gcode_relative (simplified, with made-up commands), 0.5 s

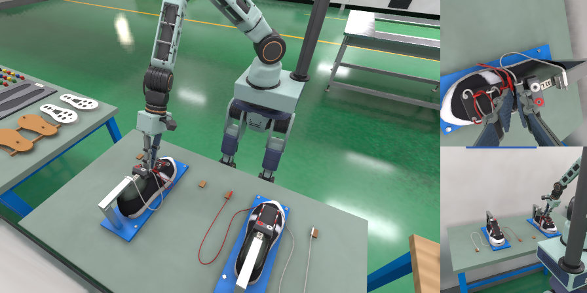R 562 -211 133, 45 0 -89, 89 -2 45, 12. Base. Camera 892 206 698, -64 -30 -71, -44 90 2

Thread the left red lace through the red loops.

G91 G1 X-5.0 Y-0.5 Z10.0 A0.0 B0.0 C0.0 S11.2
